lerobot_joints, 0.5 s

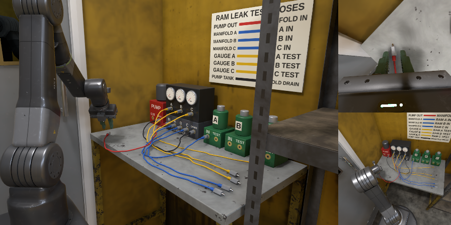R joints -51 22 106 -3 19 4, 420 339 52, 35 40 -85, 76 -65 0, 25. Torso joints 325. Base. Camera -31 -711 376, 59 77 -23, 79 -61 0
{"j1.pos": -51.3, "j2.pos": 22.4, "j3.pos": 106.2, "j4.pos": -2.9, "j5.pos": 19.2, "j6.pos": 4.3, "grip.pos": 23, "t1.pos": 325.2, "forward.pos": 0.0, "left.pos": 0.0, "turn_left.pos": 0.0}

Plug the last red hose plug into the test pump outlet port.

{"j1.pos": -51.4, "j2.pos": 21.9, "j3.pos": 107.3, "j4.pos": -1.8, "j5.pos": 18.8, "j6.pos": 2.6, "grip.pos": 23, "t1.pos": 325.2, "forward.pos": 0.0, "left.pos": 0.0, "turn_left.pos": 0.0}
